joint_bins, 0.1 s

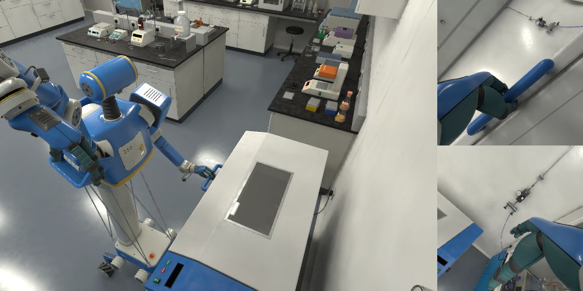R joints 158 43 121 29 48 105 143, 446 -449 1230, 0 0 -100, 100 0 0, 96, tips 15 -12 123, 21 106 124, 4 106 125. L joints -25 21 -9 67 -165 -60 -172, 369 362 340, 90 -1 -43, -43 -1 -90, 0, tips 16 -44 122, 21 -52 124, 4 -48 121. Torso joints 786. Base. Camera 855 -671 1625, -30 69 -66, 90 43 3

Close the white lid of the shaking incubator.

128 128 128 128 128 128 128 255 128 128 128 128 128 128 128 128 128 128 128 128 129 128 128 128 0 127 134 131 129 121 132 128 127 128 128 128 128 128
